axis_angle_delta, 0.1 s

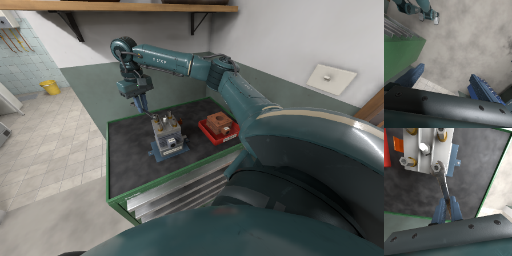R 540 -236 171, 0 0 -100, -7 100 0, 12. L 352 417 274, 0 0 -100, 0 100 0, 110. Base. Head -46 42. Camera 88 -58 461, 52 -54 -67, -72 -70 0

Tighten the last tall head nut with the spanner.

right position: -0.2 -2.4 0.0; rotation: -0.11 0.00 -0.99 13.2; gripper: 0.0
left position: -0.1 -0.2 0.1; rotation: 0.97 -0.26 0.00 0.1
base: 0.0 0.0 0.0
head: 0.1 0.0
